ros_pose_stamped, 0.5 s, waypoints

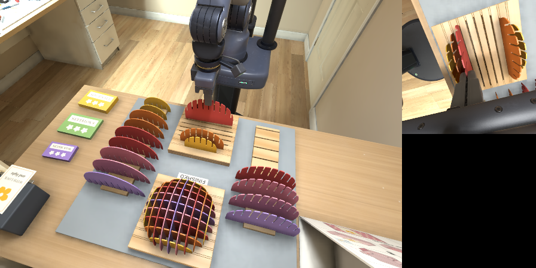R 415 -3 987, 0 5 -100, 100 1 0, 1. Base. Camera 879 85 1441, -59 -14 -80, -25 97 2
pose: {position: {x: 0.4150, y: -0.0026, z: 0.9866}, orientation: {x: -0.705, y: -0.709, z: -0.019, w: 0.018}}
gripper: {position: 0.0010}
base: {forward: 0.0000, left: 0.0000, turn_left: 0.000}

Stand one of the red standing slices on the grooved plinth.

pose: {position: {x: 0.4152, y: -0.0040, z: 0.9742}, orientation: {x: -0.704, y: -0.710, z: -0.016, w: 0.014}}
gripper: {position: 0.0000}
base: {forward: 0.0000, left: -0.0001, turn_left: 0.000}
